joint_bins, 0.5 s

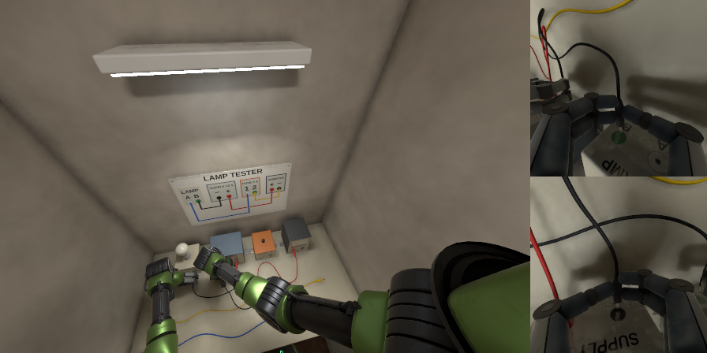R joints -45 26 48 -22 -93 -45, 458 122 893, 2 20 -98, -6 98 19, 5, tips 0 -13 127, 12 8 130, -12 9 130. L joints 15 1 82 -4 -78 -108, 458 252 896, 1 -57 -82, 8 82 -57, 4, tips 0 12 127, 12 -9 130, -12 -9 130. Torso joints 831. Base. Camera 115 -16 1843, 71 -16 -68, -22 -98 0

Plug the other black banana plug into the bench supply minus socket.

130 131 122 127 131 125 0 128 128 128 128 128 128 128 128 128 126 130 126 128 135 120 0 128 128 128 128 128 128 128 128 128 128 128 128 128
